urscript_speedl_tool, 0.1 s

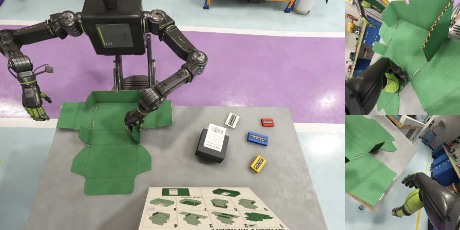R -582 797 443, 1 100 -2, 14 -3 -99, 81, tips 15 -1 124, 21 95 125, 4 94 125, -13 96 122, -28 96 106. L -154 834 366, 11 94 -34, 99 -14 -8, 0, tips 6 -38 123, 21 -44 122, 4 -51 124, -12 -51 121, -31 -52 110. Base. Camera 1657, 1 89 46, 100 -2 0

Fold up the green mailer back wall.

speedl(in_tool([0.067, 0.034, -0.057, -0.01, 0.03, -0.70]), a=5) # right
rq_move(53) # right
set_thumb([0.003, 0.035, 0.001]) # right
set_index([-0.001, -0.041, 0.000]) # right
set_middle([0.000, -0.042, 0.000]) # right
set_ring([-0.001, -0.024, 0.002]) # right
set_little([0.002, -0.023, 0.003]) # right
speedl(in_tool([-0.019, 0.008, -0.060, 0.00, 0.00, 0.00]), a=5) # left
rq_move(255) # left
set_thumb([0.000, 0.000, 0.000]) # left
set_index([0.000, 0.000, 0.000]) # left
set_middle([0.000, 0.000, 0.000]) # left
set_ring([0.000, 0.000, 0.000]) # left
set_little([0.000, 0.000, 0.000]) # left
set_base([0.000, 0.000, 0.00])
